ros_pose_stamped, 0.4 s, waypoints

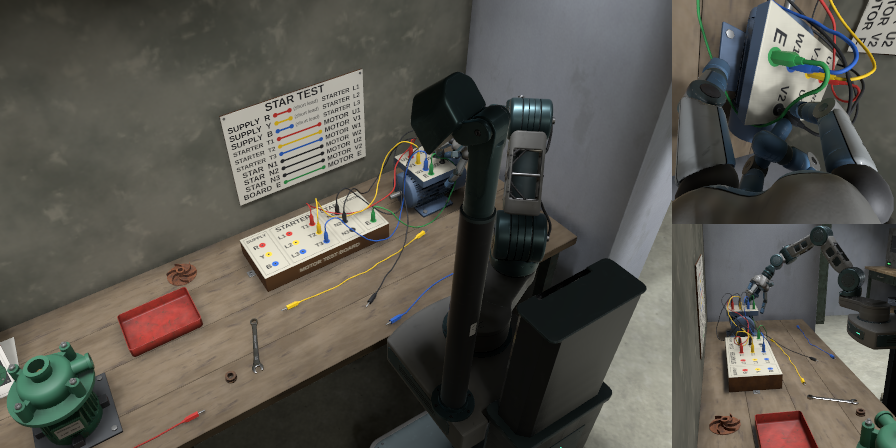R 623 -343 935, 61 17 -77, 75 -46 49, 53, tips 0 -96 156, 24 0 160, 0 -24 98, 1 0 147. Base. Camera -532 624 2006, 67 -32 -67, -49 -87 -7
pose: {position: {x: 0.6232, y: -0.3430, z: 0.9347}, orientation: {x: 0.790, y: 0.512, z: 0.322, w: 0.099}}
gripper: {position: 0.0533}
thumb: {thumb_x: 0.0000, thumb_y: -0.0960, thumb_z: 0.1561}
index: {index_x: 0.0237, index_y: 0.0000, index_z: 0.1604}
middle: {middle_x: 0.0000, middle_y: -0.0237, middle_z: 0.0981}
ring: {ring_x: 0.0012, ring_y: 0.0000, ring_z: 0.1470}
base: {forward: 0.0000, left: 0.0000, turn_left: 0.000}

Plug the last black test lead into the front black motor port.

pose: {position: {x: 0.6243, y: -0.3446, z: 0.9323}, orientation: {x: 0.756, y: 0.562, z: 0.327, w: 0.078}}
gripper: {position: 0.0531}
thumb: {thumb_x: 0.0000, thumb_y: -0.0962, thumb_z: 0.1560}
index: {index_x: 0.0056, index_y: 0.0000, index_z: 0.1532}
middle: {middle_x: 0.0000, middle_y: -0.0239, middle_z: 0.0979}
ring: {ring_x: 0.0078, ring_y: 0.0000, ring_z: 0.1427}
